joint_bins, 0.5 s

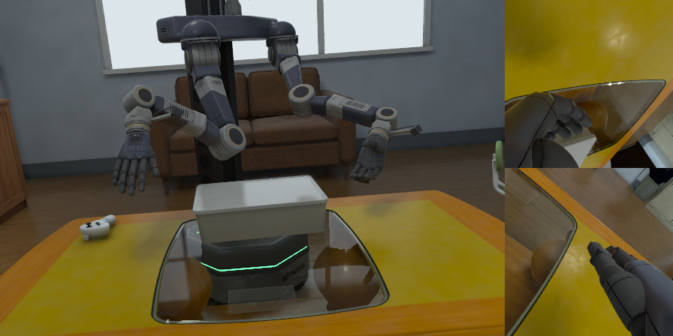R joints 29 34 61 105 -3 -95 -48, 257 -589 609, 0 0 -100, 71 -71 0, 30, tips 56 104 74, 27 144 97, 5 154 102, -17 145 97, -40 123 85. L joints -32 57 69 37 12 -79 77, 621 -128 613, 12 -97 19, -6 18 98, 73, tips 15 -3 125, 21 -91 125, 4 -91 125, -12 -91 121, -28 -93 108. Torso joints 295. Camera 1163 -1140 905, -67 70 -25, 73 68 -7

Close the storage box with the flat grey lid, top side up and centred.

done
